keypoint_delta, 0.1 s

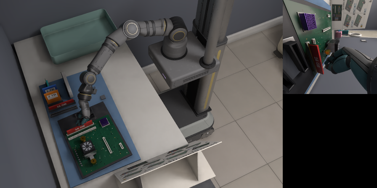R -323 1309 776, -59 74 -31, 46 0 -89, 0, tips 12 38 102, 20 44 104, 5 45 104. Base. Camera 1398, -2 81 58, 100 2 0

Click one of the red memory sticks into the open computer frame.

R469488550492500519505500489t501487503i501510501m501509501 B500500500
